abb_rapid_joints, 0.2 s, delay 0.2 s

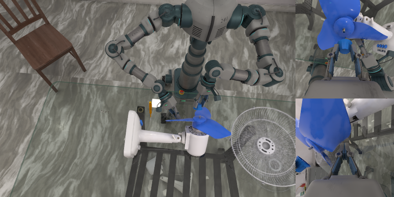R joints 65 60 -88 117 -157 25 -70, 534 -143 123, 66 56 -50, 0 -67 -75, 0. L joints 81 15 -73 108 -122 97 105, 488 -46 232, 41 -14 -90, 28 -92 27, 33. Torso joints 339. Base. Camera 939 -269 1204, -44 -5 -90, -5 100 -2
T_ROB_R: MoveAbsJ [65.3,59.8,-87.7,117.5,-156.6,25.4,-69.6], vmax, fine, tool0;
T_ROB_R: g_MoveTo 0.0;
T_ROB_L: MoveAbsJ [80.9,14.8,-73.0,107.6,-121.7,96.9,104.5], vmax, fine, tool0;
T_ROB_L: g_MoveTo 32.5;
Set_torso [339.5];
Set_base [0.0,0.0,0.0];

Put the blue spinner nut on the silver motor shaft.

T_ROB_R: MoveAbsJ [65.3,59.6,-87.7,117.4,-156.6,25.4,-69.6], vmax, fine, tool0;
T_ROB_R: g_MoveTo 0.1;
T_ROB_L: MoveAbsJ [81.0,15.2,-72.8,107.2,-121.5,96.6,103.8], vmax, fine, tool0;
T_ROB_L: g_MoveTo 23.0;
Set_base [-0.1,0.3,0.0];
